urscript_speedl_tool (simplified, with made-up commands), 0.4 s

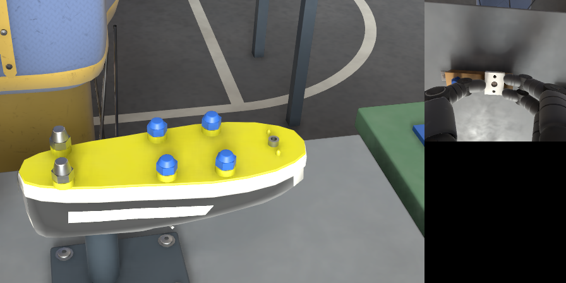R -291 542 503, 0 100 0, 98 0 22, 30, tips 0 -29 158, 15 24 160, -15 24 159. Camera 568, 2 61 79, 100 -4 0

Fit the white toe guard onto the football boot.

speedl(in_tool([-0.001, -0.001, -0.008, 0.00, 0.00, 0.00]), a=5)
rq_move(229)
set_thumb([0.000, 0.005, -0.002])
set_index([0.000, -0.004, -0.001])
set_middle([0.000, -0.005, -0.001])
